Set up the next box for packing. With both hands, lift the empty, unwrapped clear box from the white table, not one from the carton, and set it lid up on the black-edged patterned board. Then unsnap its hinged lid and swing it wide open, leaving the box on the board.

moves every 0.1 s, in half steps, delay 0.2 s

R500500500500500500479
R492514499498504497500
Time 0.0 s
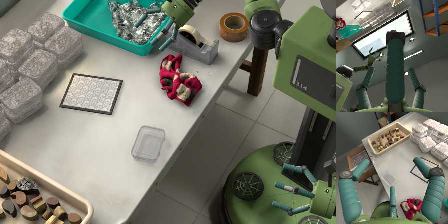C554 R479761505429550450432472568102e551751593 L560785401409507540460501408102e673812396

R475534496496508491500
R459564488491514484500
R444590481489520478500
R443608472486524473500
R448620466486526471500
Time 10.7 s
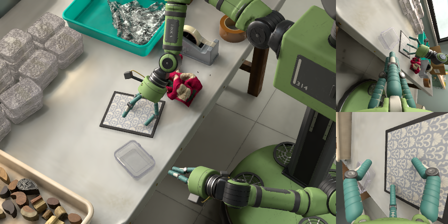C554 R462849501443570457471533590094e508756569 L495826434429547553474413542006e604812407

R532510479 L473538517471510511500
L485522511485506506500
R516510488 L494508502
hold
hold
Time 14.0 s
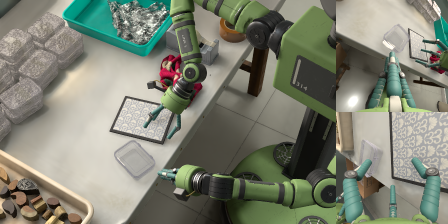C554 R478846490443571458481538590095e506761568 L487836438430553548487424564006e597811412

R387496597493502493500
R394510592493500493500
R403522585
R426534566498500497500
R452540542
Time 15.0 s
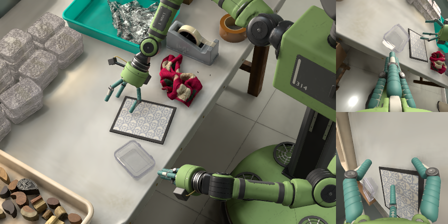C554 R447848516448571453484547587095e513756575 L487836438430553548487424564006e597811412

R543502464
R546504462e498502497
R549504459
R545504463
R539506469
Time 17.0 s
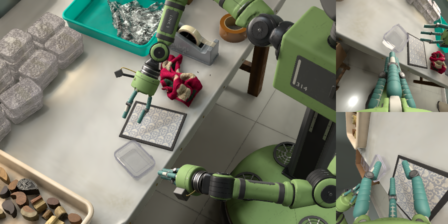C554 R460839494457562435450544575054e514756575 L488836438430553548487424564006e597811412

R516498429496460518500
R513504439496466515500
R506504461497478510500
R504502478
hold
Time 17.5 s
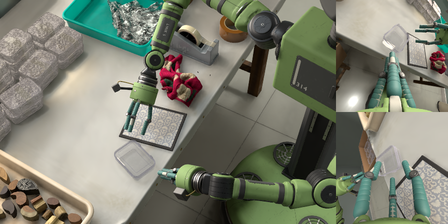C554 R463838480471556423427538556054e511766574 L487836438430553548487424564006e597811412

hold
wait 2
L500502500
R500498500 L500510500
Re502504503 L500520500e500514497
Re505508504 L500530500e500528497
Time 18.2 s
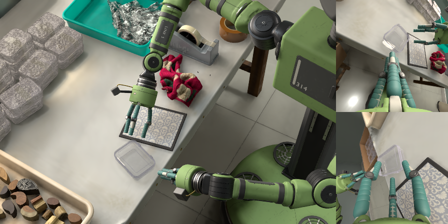C554 R463838479472556422425538554054e510768573 L487836438430553548487424564006e597811412

Re506512505 L500540500e500540497
Re509514506 L500544500e499546498
Re509514506 L500546500e500548500
Re508516504 L500546500e500548500
R500500500e508514504 L500542500e500542500
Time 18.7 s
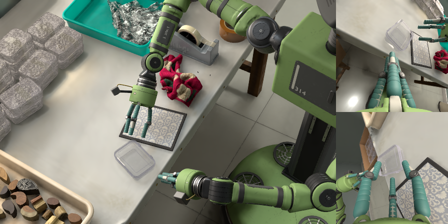C554 R463838479472556422425538554054e511769574 L487843438430553548487424564006e597816412

Re507512503 L500534500e500534500
L500522500e500522500
hold
hold
hold
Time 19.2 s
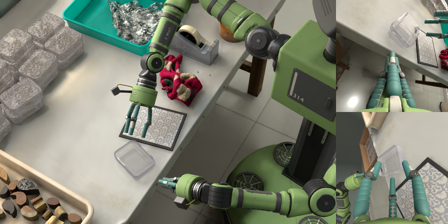C554 R463838479472556422425538554054e513772575 L487850438430553548487424564006e597824412

R500502500
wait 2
R500512497503500500500 L496502505
R501524494506500498500 L491502509
R502542489510498497500 L486502515
R500550483512498496500 L480504520
R500546476 L475504523
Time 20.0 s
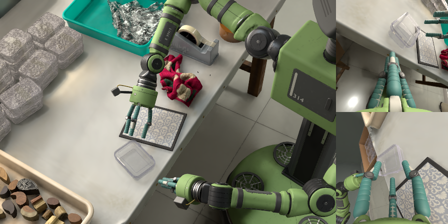C554 R463839478472557422425537554054e512772574 L487850439430553548487424564006e597824412

R497534472506500498500 L473504524
R496518471 L475504523
R497508472 L478502521500498500500
R498504477 L485502516
R500502483 L488502511
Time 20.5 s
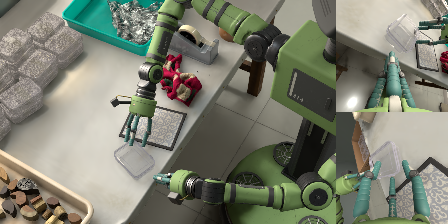C554 R463846474474561425425536555054e506772567 L483851443430553548487424564006e593823416

hold
R501500494
hold
hold
hold
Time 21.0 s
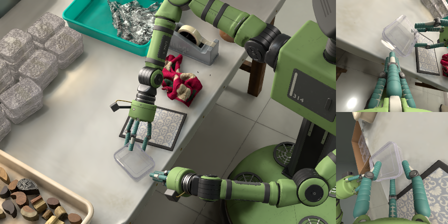C554 R463847471474562426425535556054e503770563 L480851445430553548486424564006e590822419

hold
L493500507
R503500498 L486500515
R507500493499500498500 L483496525
R512498489498498497500 L484494526501502502500
L489492523
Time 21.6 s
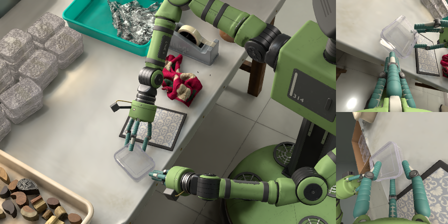C554 R463847471474562426425535556054e503770563 L479851446430553548486424564006e590821420

L491494521
hold
R513500488
hold
hold
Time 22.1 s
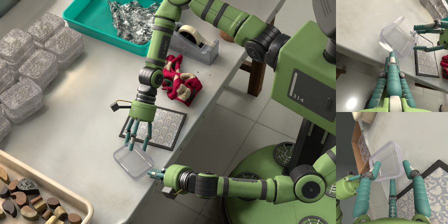C554 R463847471473562426425535556057e503769562 L478851447430553548486424564006e588821421

hold
R515480489 L494476522501504502500
R518458494496498498500 L497454527
R526434508 L503432542501506502500
R536424526496500498500 L512420558501506502500
